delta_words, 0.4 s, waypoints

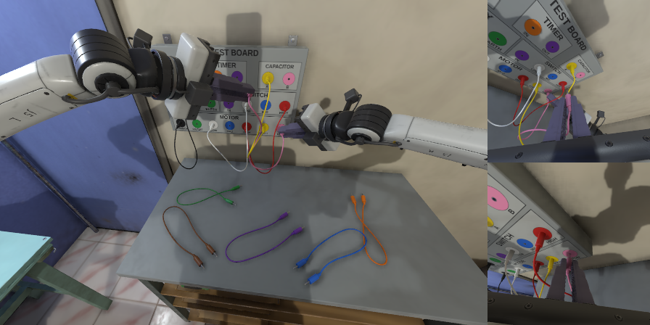R 134 296 508, -42 50 75, 71 70 -8, 11. L 5 140 415, 70 34 63, 47 -88 -5, 10. Base. Head 0 40. Camera 504, 0 64 77, 100 0 0

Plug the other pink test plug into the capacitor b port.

R right 2 down 1 away 17 tipaway 1 close 11 L close 10 B500500500
